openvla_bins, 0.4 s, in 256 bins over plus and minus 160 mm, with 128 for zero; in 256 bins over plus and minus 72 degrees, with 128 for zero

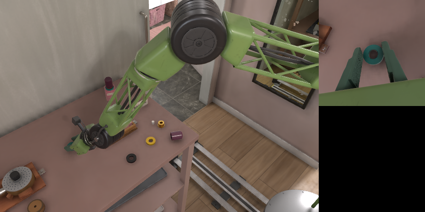R -355 153 1015, -74 26 62, 34 -65 68, 38. Base. Camera 1689, 0 -72 -69

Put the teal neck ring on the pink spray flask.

142 83 96 128 130 130 74 128 128 128
